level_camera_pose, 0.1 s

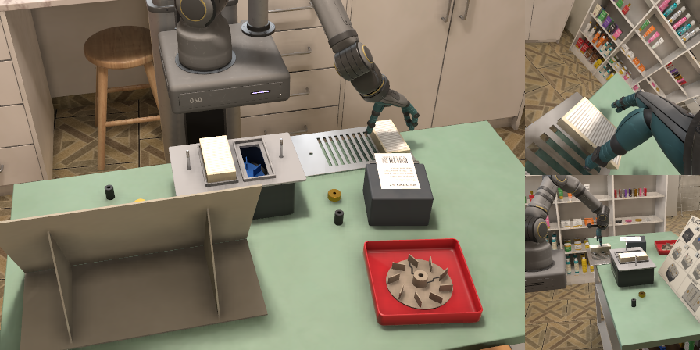R 281 912 1272, 0 100 0, 98 0 21, 81, tips 12 -9 103, 20 88 105, 6 89 106. Base. Camera 1748, 0 64 77, 100 0 0
R570728568500600500598500521081t500500500i500500500m500500500 B500500500

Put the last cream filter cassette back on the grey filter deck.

R570729568t500504501i500496501m499498500
